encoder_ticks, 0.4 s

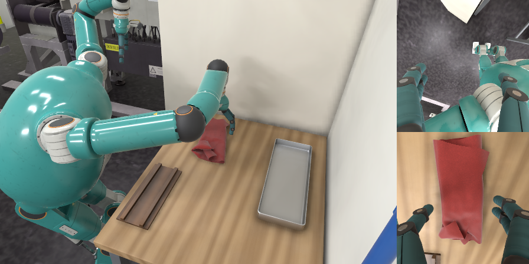R joints 122 40 -77 83 -80 92 -94, 533 -13 927, 0 -1 -100, 96 -28 0, 108, tips 0 -63 146, 12 62 146, -12 62 146. L joints 104 128 -28 134 -30 113 -38, 197 328 1099, -11 -1 -99, 0 -100 1, 126, tips 0 75 145, 12 -74 147, -12 -74 147. Torso joints 384. Base. Camera 340 -891 1583, 12 79 -60, 99 -14 1
3437,2508,1174,2993,1136,3097,978,108,0,-63,146,12,62,146,-12,62,146,3228,3506,1726,3567,1706,3331,1611,126,0,75,145,12,-74,147,-12,-74,147,384,0,0,2048

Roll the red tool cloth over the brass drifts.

3411,2500,1162,2999,1113,3071,985,109,0,-64,145,12,62,146,-12,62,146,3228,3506,1726,3567,1706,3331,1611,126,0,75,145,12,-74,147,-12,-74,147,384,0,0,2048
